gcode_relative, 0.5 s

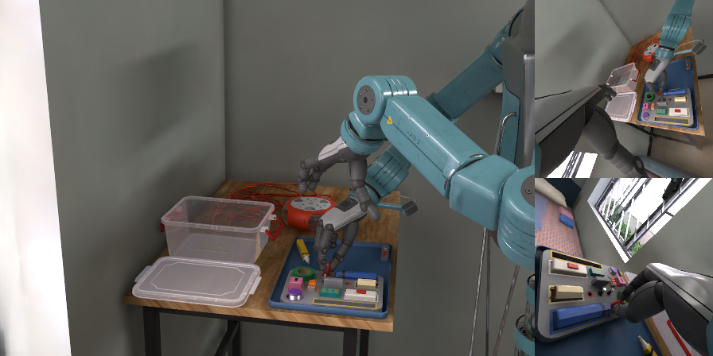R 439 29 39, 20 20 -96, 69 67 28, 1, tips 15 35 124, 16 58 125, 7 44 63. L 405 216 225, 0 0 -100, -71 71 0, 96, tips 15 36 106, 21 -129 107, 4 -130 108. Base. Camera 320 1250 598, 18 -94 -30, -98 -19 1

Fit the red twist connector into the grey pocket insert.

T1 G91 G1 X0.2 Y-0.5 Z-2.4 A-5.5 B5.0 C-0.2 S0.0
